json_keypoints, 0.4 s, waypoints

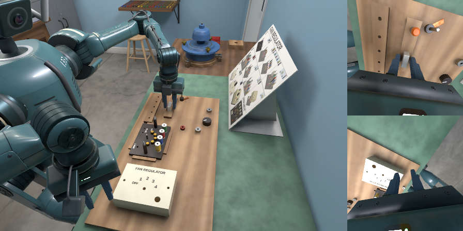R 353 -248 142, 0 0 -100, -77 -64 0, 30. L 401 220 40, 0 -1 -100, 100 0 0, 27. Base. Camera 560 -424 548, -17 74 -65, 98 20 -3
{"right": {"points": [353.7, -248.3, 262.1, 372.6, -231.8, 142.1, 334.0, -263.8, 142.1]}, "left": {"points": [401.1, 220.8, 159.8, 424.4, 219.7, 39.8, 377.4, 219.9, 39.8]}, "base": [0.0, 0.0, 0.000]}

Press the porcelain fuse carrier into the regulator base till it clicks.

{"right": {"points": [354.1, -248.0, 262.2, 372.9, -231.5, 142.2, 334.3, -263.5, 142.2]}, "left": {"points": [401.1, 220.9, 159.8, 410.9, 219.8, 39.8, 390.9, 219.9, 39.8]}, "base": [-0.2, 0.0, 0.000]}
